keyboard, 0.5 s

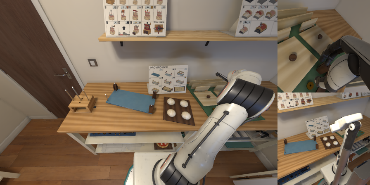R 726 584 545, -1 100 1, 94 0 35, 48, tips 21 32 177, 34 101 178, 9 101 178, -14 57 94, -30 55 84. Base. Head 0 44. Camera 1615, 0 70 72, 100 0 0

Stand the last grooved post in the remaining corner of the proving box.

> d65 f30 s17 e13 x1
